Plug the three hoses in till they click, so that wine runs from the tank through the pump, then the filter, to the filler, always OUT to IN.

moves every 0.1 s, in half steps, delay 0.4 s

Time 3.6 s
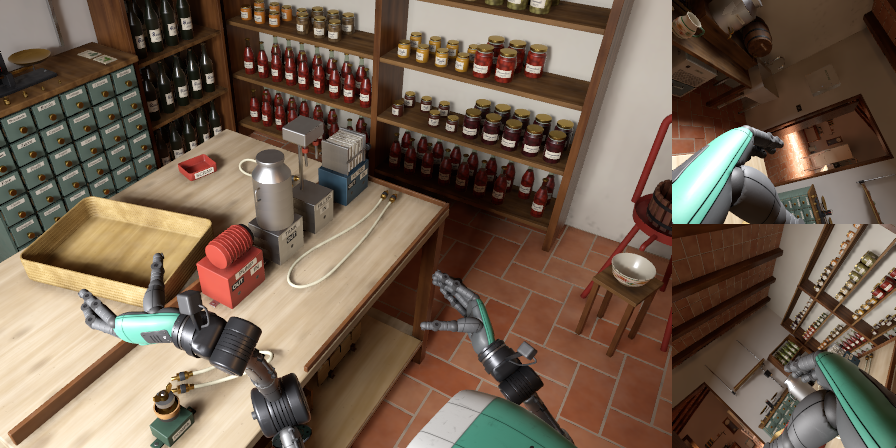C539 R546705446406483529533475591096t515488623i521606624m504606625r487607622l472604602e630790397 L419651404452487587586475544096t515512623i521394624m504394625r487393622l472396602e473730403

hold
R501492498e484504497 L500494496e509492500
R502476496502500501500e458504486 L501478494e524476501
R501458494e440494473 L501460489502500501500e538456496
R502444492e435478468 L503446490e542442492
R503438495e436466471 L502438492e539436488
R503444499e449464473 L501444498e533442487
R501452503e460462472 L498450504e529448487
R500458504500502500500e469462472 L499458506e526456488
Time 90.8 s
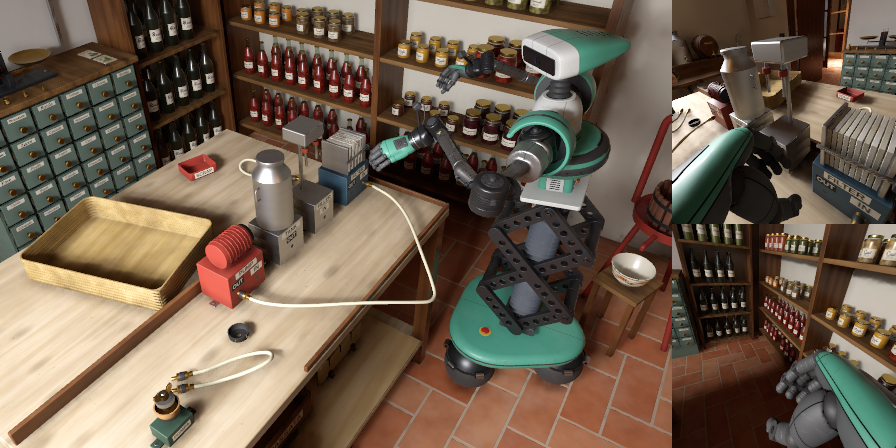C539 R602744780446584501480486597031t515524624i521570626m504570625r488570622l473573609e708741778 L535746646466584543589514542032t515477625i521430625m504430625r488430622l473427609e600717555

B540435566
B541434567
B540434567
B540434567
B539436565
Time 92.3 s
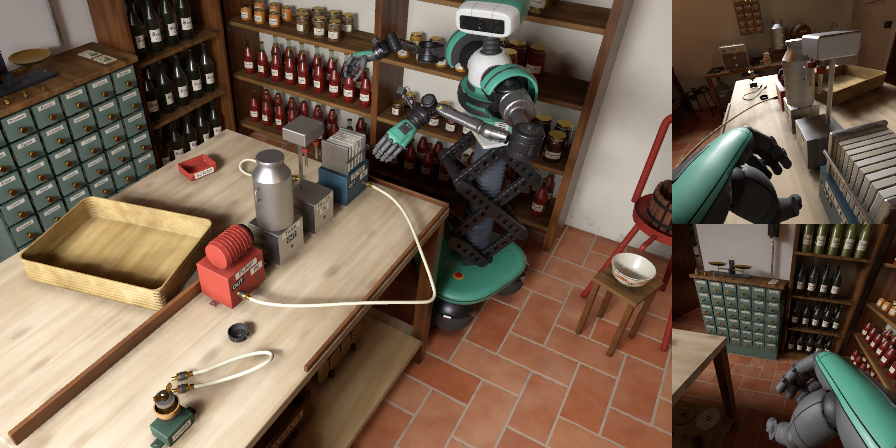C539 R510744807456584469427487567031t515524624i521570626m504570625r488570622l473573609e599741867 L534746659448584515548514587032t515477625i521430625m504430625r488430622l473427609e641717623

B504494507
B506496511
B511494524
B520490540
B528486554
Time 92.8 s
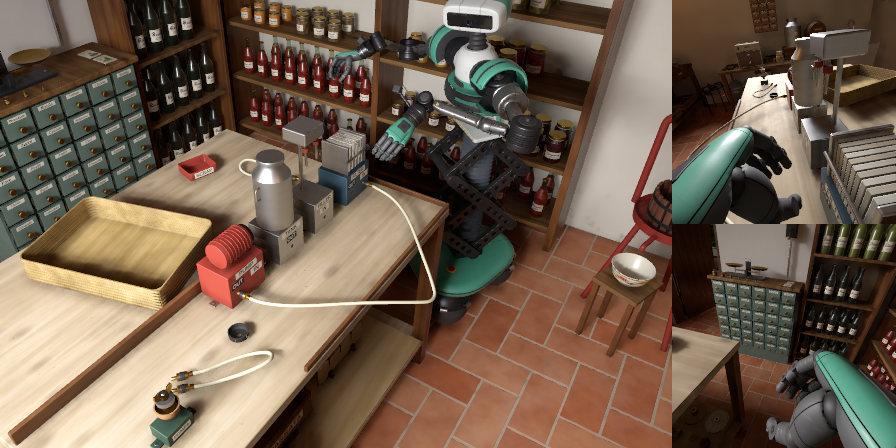C539 R497744806459584465422487561031t515524624i521570626m504570625r488570622l473573609e580741873 L534746661447584511540514590032t515477625i521430625m504430625r488430622l473427609e643717634

B534483565
B538481574
B540481579
B541481579
B539481576
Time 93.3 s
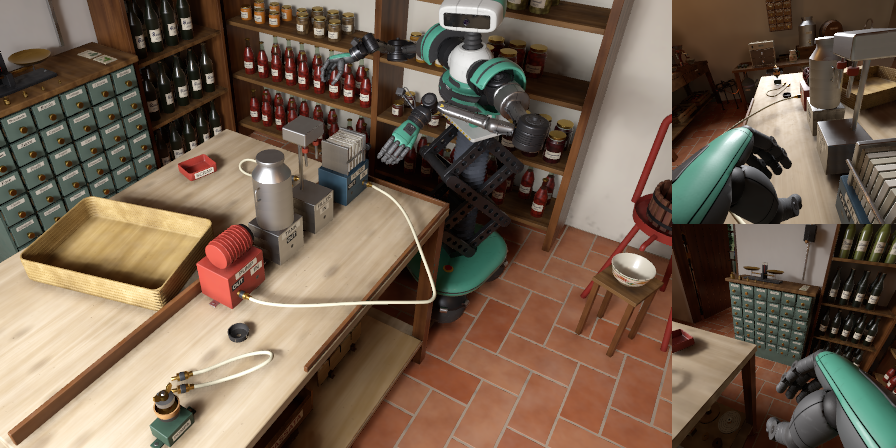C539 R487744793462584461416486553031t515524624i521570626m504570625r488570622l473573609e562741869 L538746652445584505531514594032t515477625i521430625m504430625r488430622l473427609e649717637

B535482570
B530485560
B524488547
B516492532
B508496516
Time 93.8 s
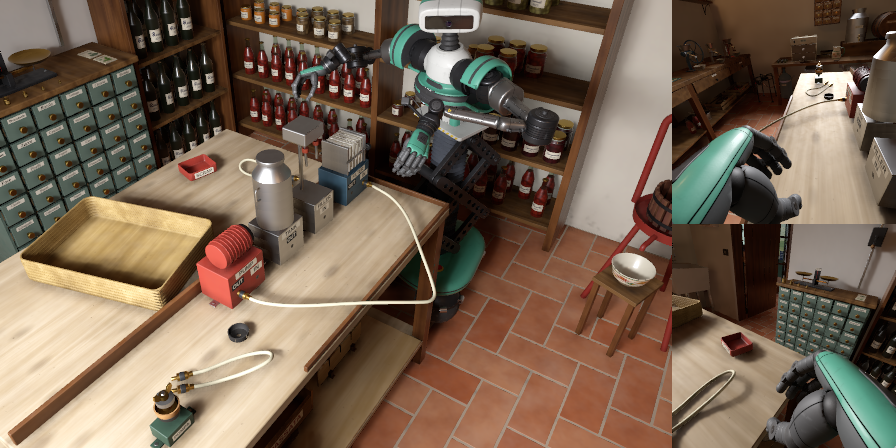C539 R463744755474584453405487529031t515524624i521570626m504570625r488570622l473573609e516741848 L548746633446584491506514599032t515477625i521430625m504430625r488430622l473427609e660717647

hold
hold
hold
hold
hold
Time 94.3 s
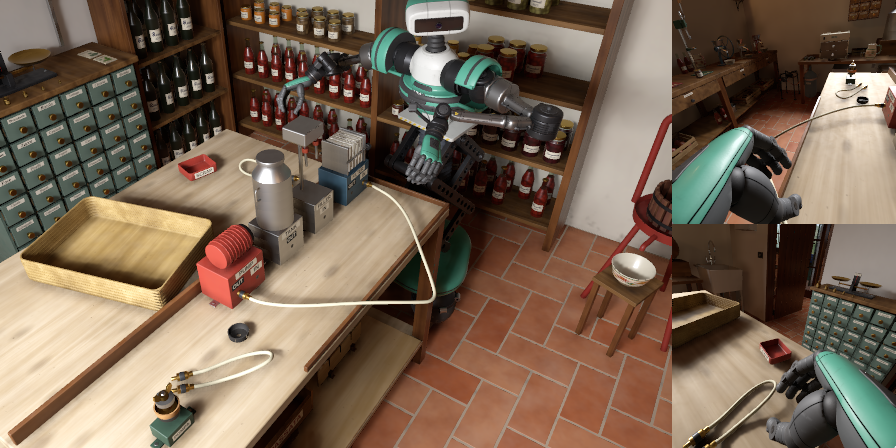C539 R454745731481584449402487514031t515524624i521570626m504570625r488570622l473573609e493741831 L556746622448584483491514599032t515477625i521430625m504430625r488430622l473427609e665717653

hold
hold
hold
R498508490502490501500
R495518479505480503500
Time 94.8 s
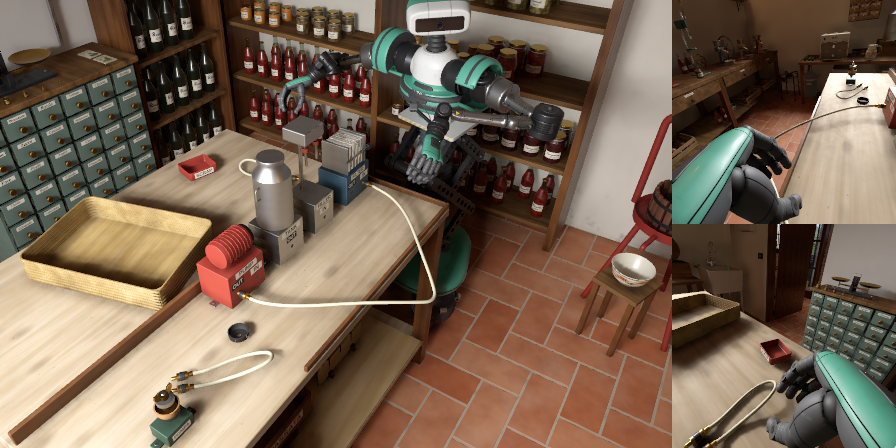C539 R454744732481584449402487515031t515524624i521570626m504570625r488570622l473573609e494741831 L557746623448584483491514599032t515477625i521430625m504430625r488430622l473427609e665717653

R490526471507470504500
R490528466507464504500
R489532463507462504500
R490532462508460506500
R488532461508460506500
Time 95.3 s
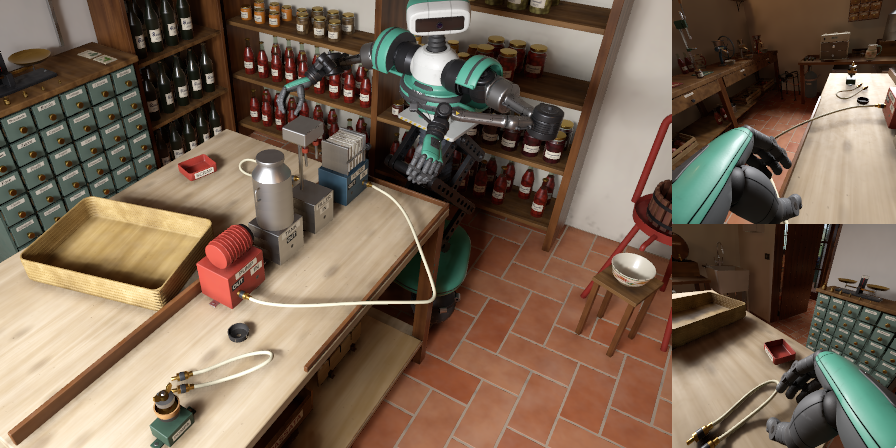C539 R454746729485585450401485506031t515524624i521570626m504570625r488570622l473573609e494742831 L557746623448584483491514599032t515477625i521430625m504430625r488430622l473427609e665717653

R488532461508460506500
R488532461506462505500
R488532461506462505500
R488532461509462504500
R491532460509460504500
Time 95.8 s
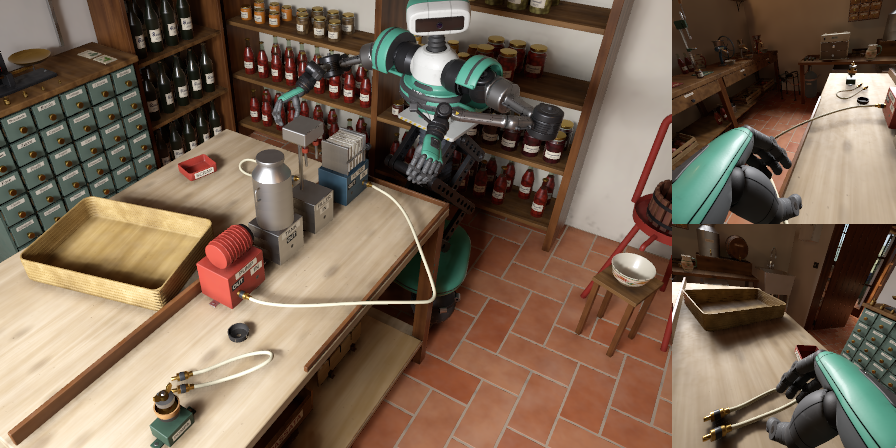C539 R451755720498589454406483472031t515524624i521570626m504570625r488570622l473573609e493744829 L557746623448584483491514599032t515477625i521430625m504430625r488430622l473427609e665717653

R491532460508460506500
R488532461508462506500
R488534461509462504500
R489534459509462504500
R490542457506466505500
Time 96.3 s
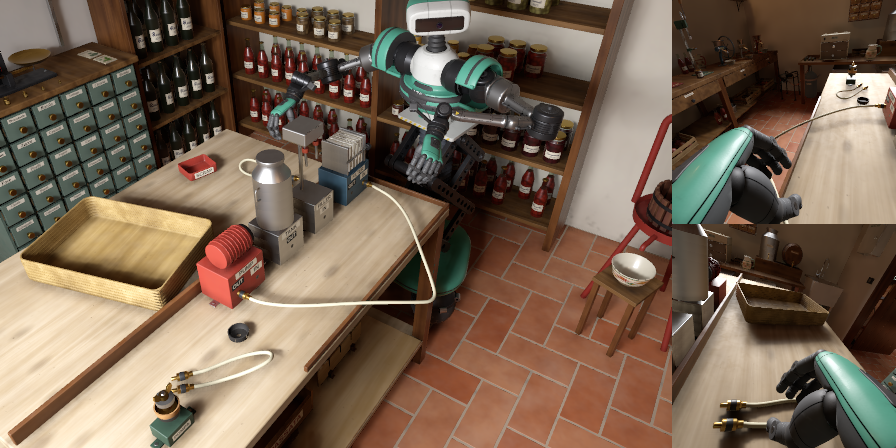C539 R449763711508592461419483444031t515524624i521570626m504570625r488570622l473573609e491746822 L557746623448584483491514599032t515477625i521430625m504430625r488430622l473427609e665717653

R490548457504472504500
R491554460503482504500
R490556462501490503500
R493556465
R494550472
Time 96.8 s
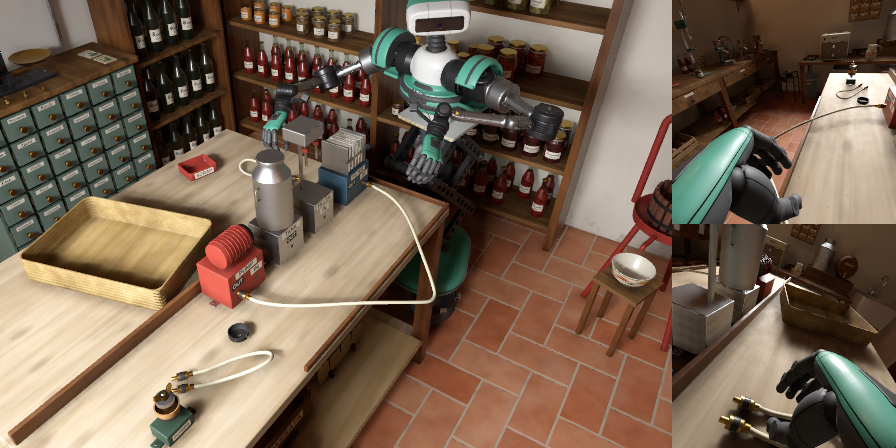C539 R447772702516595472442486419031t515524624i521570626m504570625r488570622l473573609e489749809 L557746623448584483491514599032t515477625i521430625m504430625r488430622l473427609e665717653

R497530483
hold
R500500500
hold
hold
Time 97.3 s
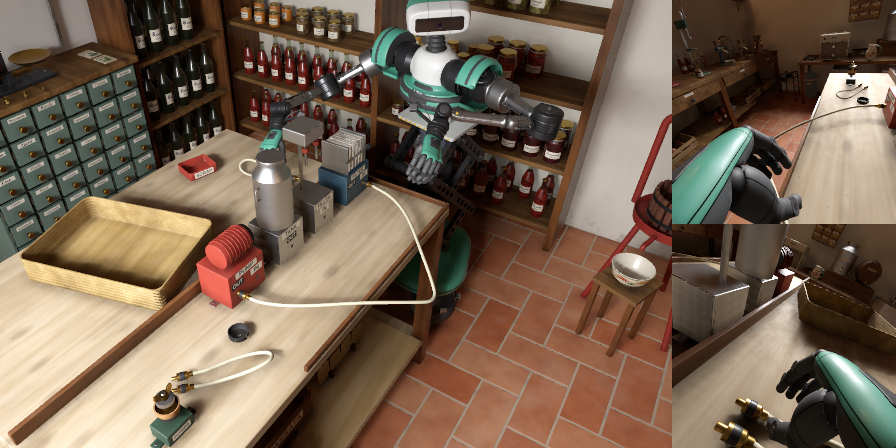C539 R445786693517595476451487414031t515524624i521570626m504570625r488570622l473573609e490753798 L557746623448584483491514599032t515477625i521430625m504430625r488430622l473427609e665717653

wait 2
R503502499
R506504496
R509506495
R509506495
R507508495
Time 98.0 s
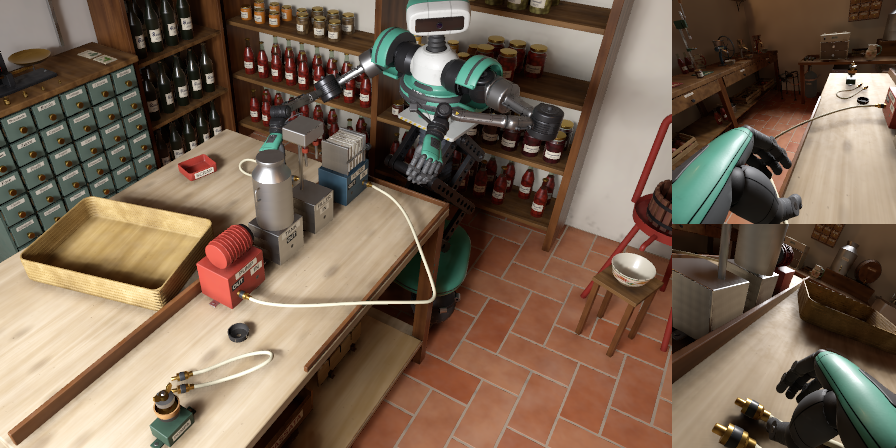C539 R444787692517596475450487414031t515524624i521570626m504570625r488570622l473573609e490753797 L557746623448584483491514599032t515477625i521430625m504430625r488430622l473427609e665717653

R507508495
R507508495
R509506495501500498500
R509506495
R507506495
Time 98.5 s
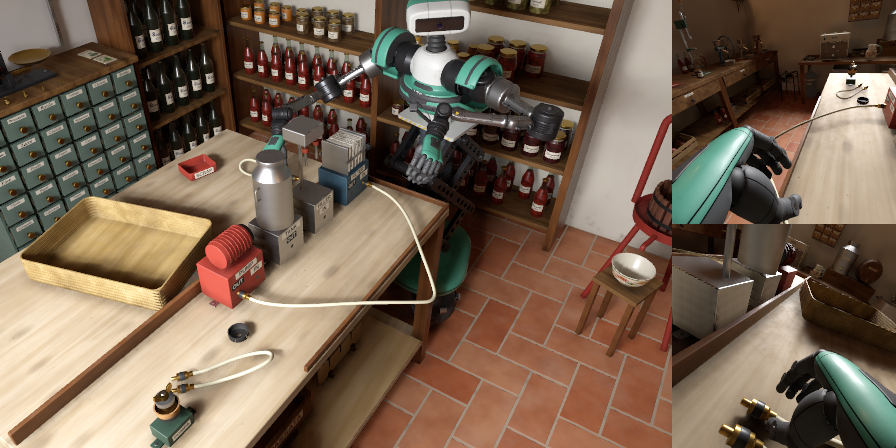C539 R446789691517596475450487414031t515524624i521570626m504570625r488570622l473573609e491754797 L557746623448584483491514599032t515477625i521430625m504430625r488430622l473427609e665717653

R507508495
R506508496
R505510498
R504510500
R502512501
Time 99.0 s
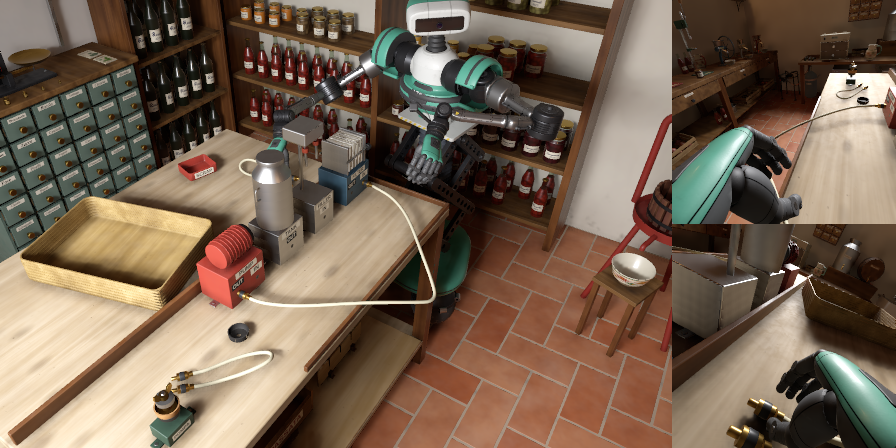C539 R448791689517595476450487414031t515524624i521570626m504570625r488570622l473573609e491755796 L557746623448584483491514599032t515477625i521430625m504430625r488430622l473427609e665717653

R502512501
R500512500
R500512500
R499512502
R501512503
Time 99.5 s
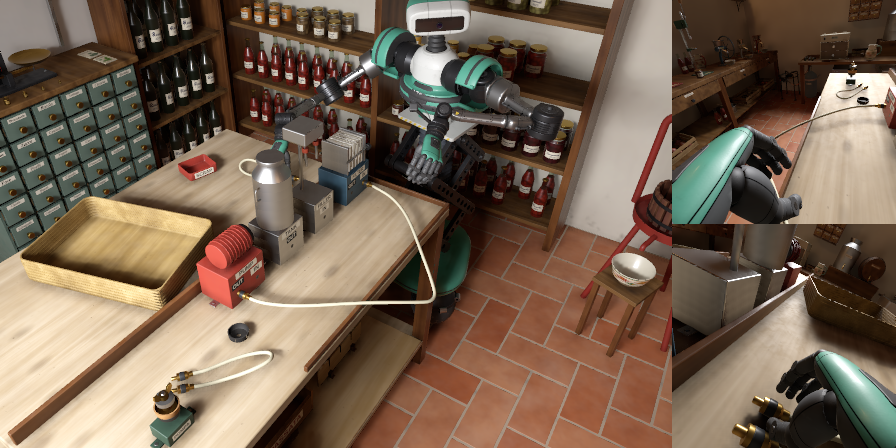C539 R449794689517595476450487414031t515524624i521570626m504570625r488570622l473573609e492756796 L557746623448584483491514599032t515477625i521430625m504430625r488430622l473427609e665717653

R501512503t500499500
R500512500
R500512500
R500516500
R500500500
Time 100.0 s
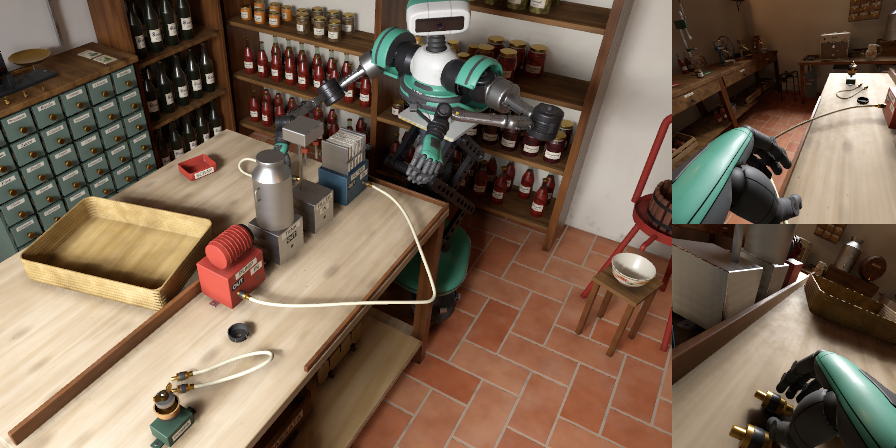C539 R449797689517596476450487414031t515524624i521570626m504570625r488570622l473573609e493757796 L557746623448584483491514599032t515477625i521430625m504430625r488430622l473427609e665717653

Rt499498501
Rt498497501
hold
hold
hold
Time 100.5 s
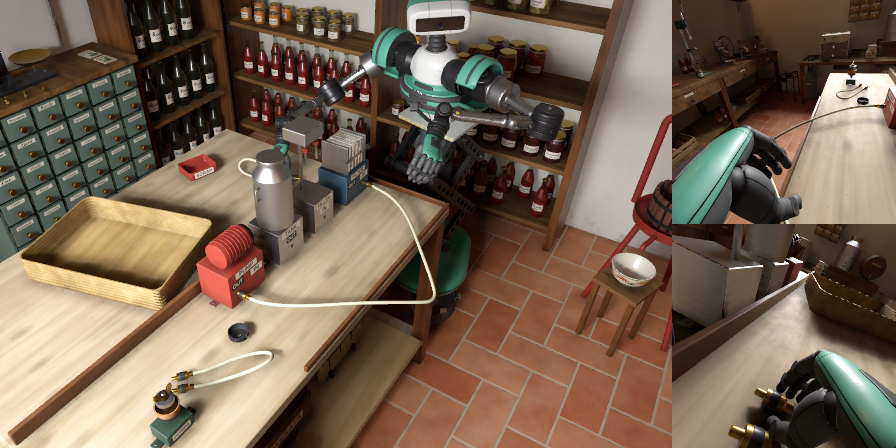C539 R449797689517596476450488414031t516524624i521570626m504570625r488570622l473573609e493757796 L557746623448584483491514599032t515477625i521430625m504430625r488430622l473427609e665717653

R500506500499500502500t499499500
R500512500t499503500i500496500m500497500r500497500l500497500
Rt500506500i500494500m500495500r500495500l500495500
Ri500494500m500495500r500495500l500495500
R501512498t499506500i500494500m500495500r500495500l500495500
Rt499505500i500494500m500495500r500495500l500495500
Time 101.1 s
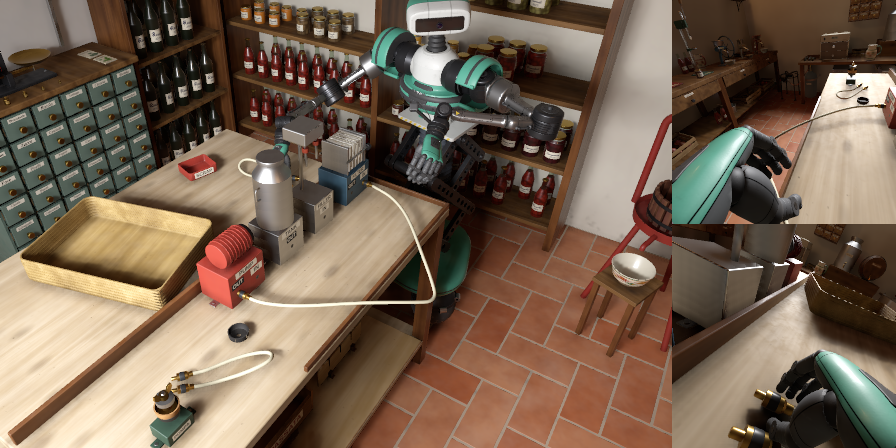C539 R449797689517596476450487414032t515523625i521570626m504570625r488570622l473573609e493757796 L557746623448584483491514599032t515477625i521430625m504430625r488430622l473427609e665717653

Rt499505500i500493500m500495500r500495500l500495500
Rt499501500i500499500m500495500r500494500l500495500
Rt499501499m500495500r500495500l500495500
Ri500500499m500495500r500494500l500495500
Rt499508498i500493498m500499499r500495500l500494500
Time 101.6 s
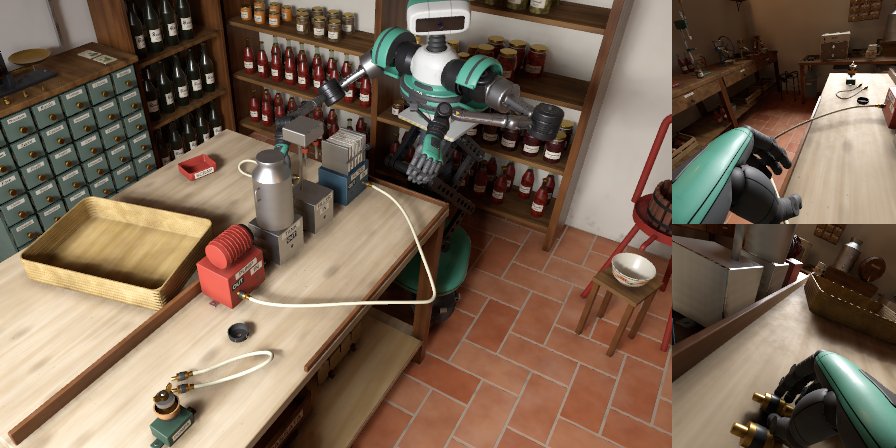C539 R449797689517596476450487414019t516528625i521561626m504562625r488562622l472564609e493757796 L557746623448584483491514599032t515477625i521430625m504430625r488430622l473427609e665717653

Rt500517496i499489497m500497498
Rt501526492i499485495m500496497
R502510501t502528490i499485494m500495497r501496498
R502498501
R502484501
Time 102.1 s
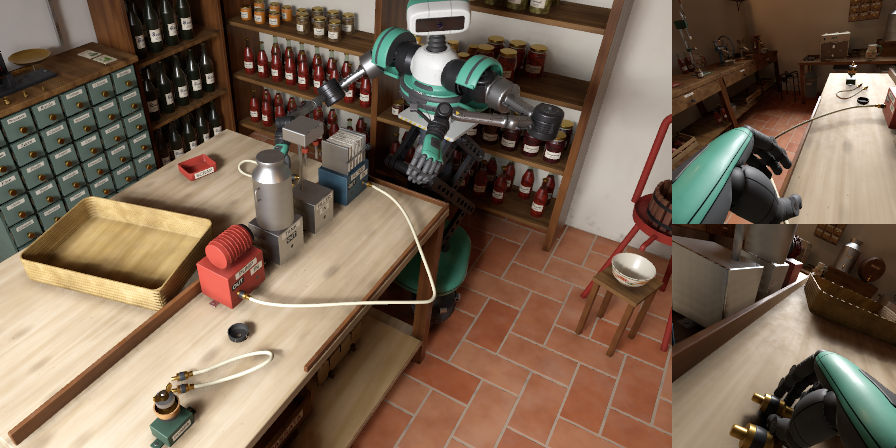C539 R449797689516596476451487414017t516527625i521560626m504557626r487556622l472557609e493757796 L557746623448584483491514599032t515477625i521430625m504430625r488430622l473427609e665717653

R500464500r500497499
R500452500t500519494i499487496m501496499r500498499
R500454500
R502464501t500521494i499486496r500497499l500499500
R500478500t501523493i500484495m500494498
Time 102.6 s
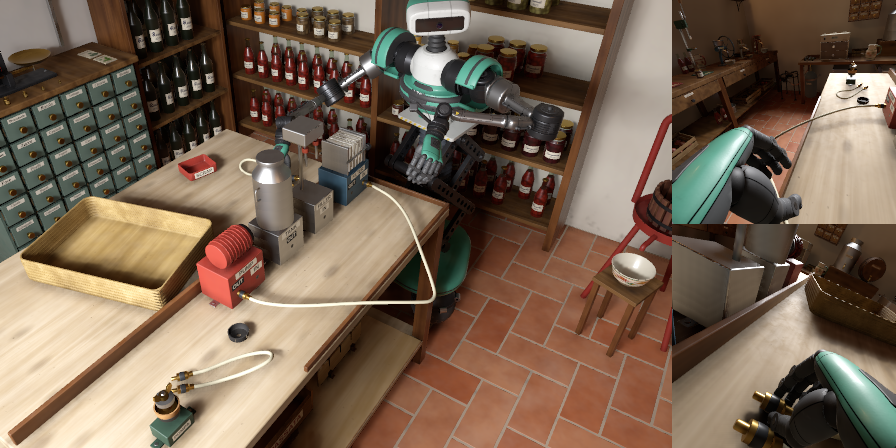C539 R449796689517596476451487414013t517531624i521560626m504557625r488555622l472554609e492756796 L557746623448584483491514599032t515477625i521430625m504430625r488430622l473427609e665717653

Rt501526491i500483494m500493497
Rt501528490i499481494m500492497r501495498l500499500
hold
Ri498482493l500499500
hold
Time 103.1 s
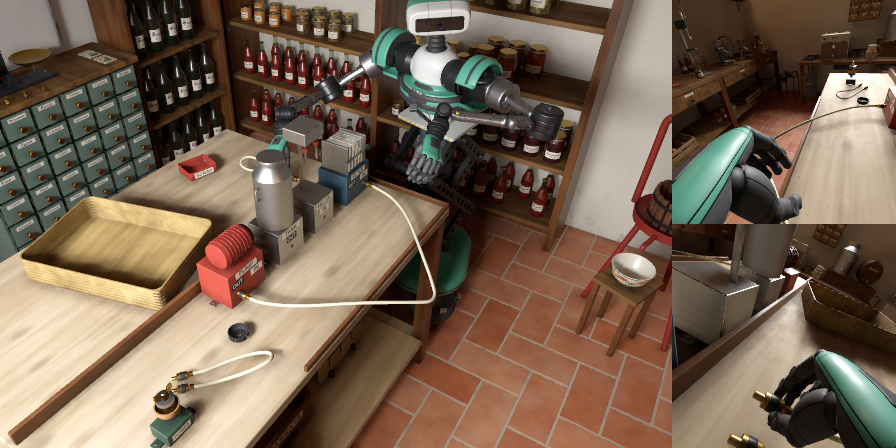C539 R449787689517596475450487414014t516531625i521561627m504558626r487556622l472554609e491754797 L557746623448584483491514599032t515477625i521430625m504430625r488430622l473427609e665717653

Rt501529489i499480492m500492496l500499500
hold
hold
R503474508497506496500
R503446517495512491500
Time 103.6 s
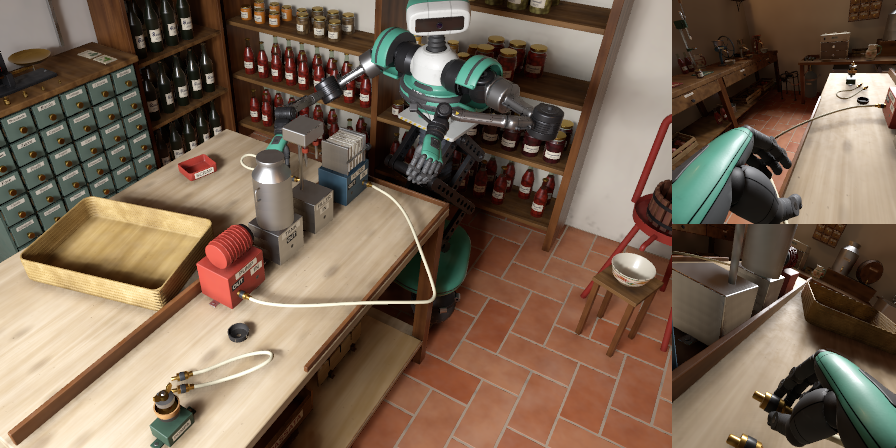C539 R449787689517595475450487414013t516531625i521560627m504557626r488555622l472553609e491754797 L557746623448584483491514599032t515477625i521430625m504430625r488430622l473427609e665717653

R501422525493518488500
R502416528492522485500
R502412528490524484500
R504410529491524482500
R506412529490524484500
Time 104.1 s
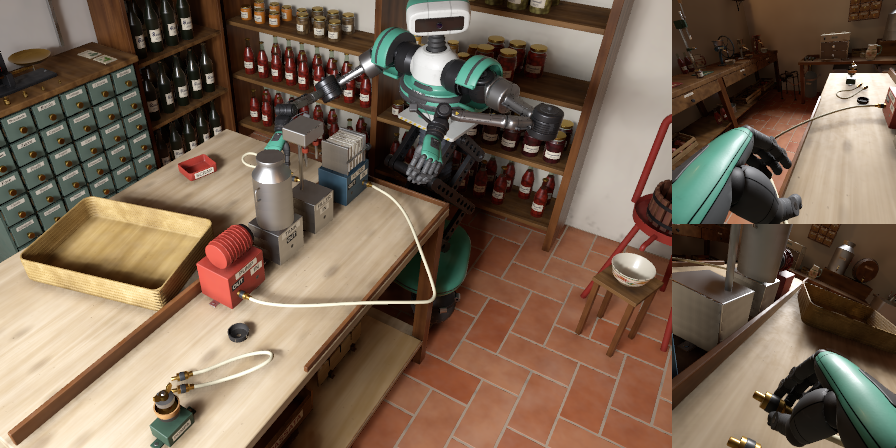C539 R450781691519594472445487417013t516531625i521560627m503557626r488555622l472552609e490753800 L557746623448584483491514599032t515477625i521430625m504430625r488430622l473427609e665717653

R508412533488526483500
R512418535486528484500e498480541
R515420538485530486500
R517428537484530488500
R517434537482530487500
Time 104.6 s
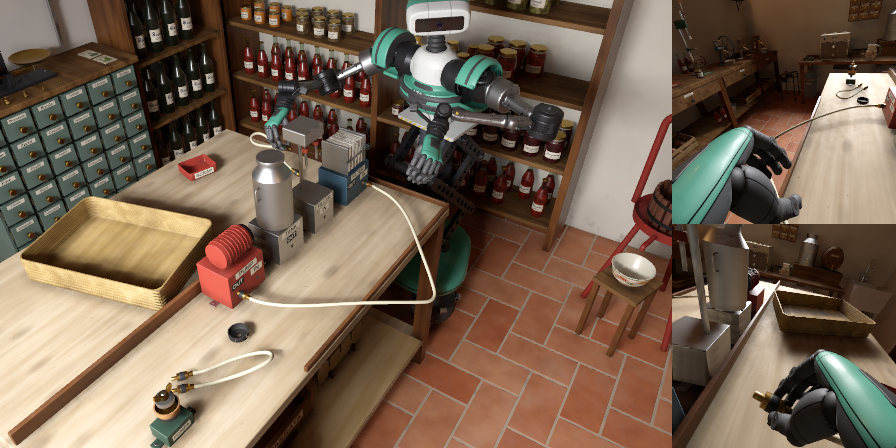C539 R450761697524589461429488431013t516531625i521560627m503557626r488555622l472552609e489750806 L557746623448584483491514599032t515477625i521430625m504430625r488430622l473427609e665717653

R518440536481532488500
R520442537481532488500
R522444537481532488500
R522442537481530488500
R520444537483532489500
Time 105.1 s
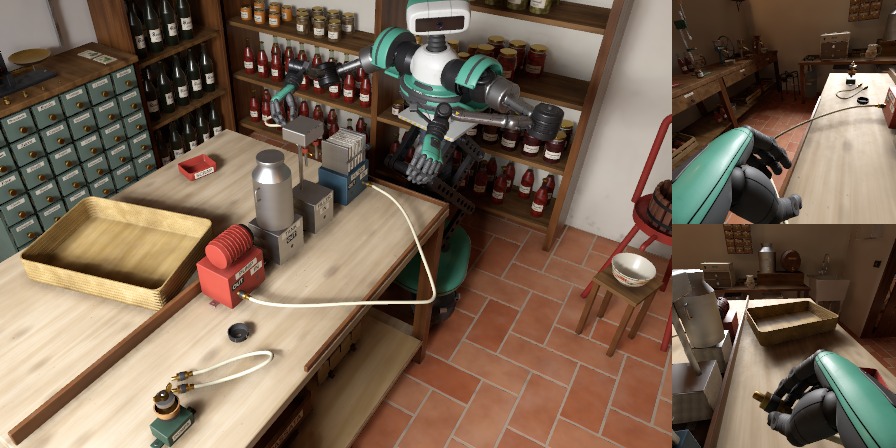C539 R454742705521579442412489453013t516531625i521560627m503557626r488555622l472552609e490746817 L557746623448584483491514599032t515477625i521430625m504430625r488430622l473427609e665717653

R521444535483532489500
R522446533483530489500
R520448532482528491500
R515456528486524493500
R512466521490520493500
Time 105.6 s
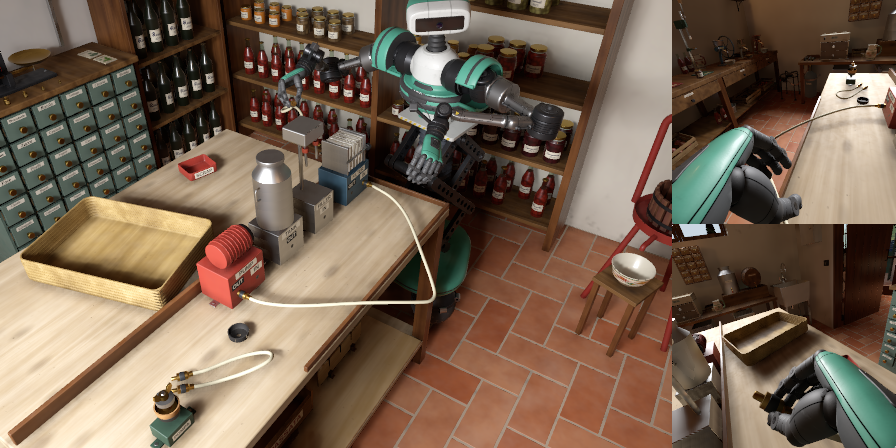C539 R458727713509566425402491481013t516531625i521560627m503557626r488555622l472552609e492745825 L557746623448584483491514599032t515477625i521430625m504430625r488430622l473427609e665717653

R508480511494512495500
R503492504
hold
hold
hold
